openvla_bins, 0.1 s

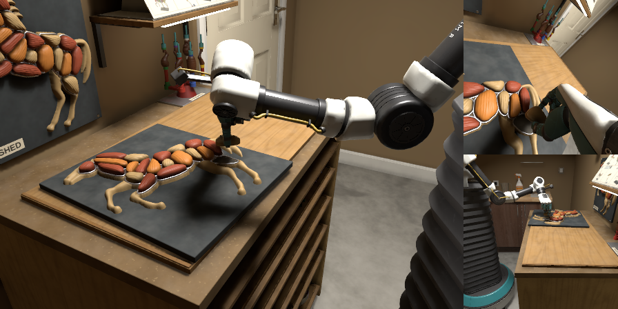R -10 -39 881, 1 88 48, 2 -48 88, 16, tips 15 26 124, 15 69 125, 6 45 63, -10 42 56, -22 42 51. Base. Camera 471, -1 -88 -47

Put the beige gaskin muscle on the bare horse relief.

127 129 128 128 128 128 2 128 128 128 128 128 128 128 128 128 128 128 128 128 128 128 129 128 128
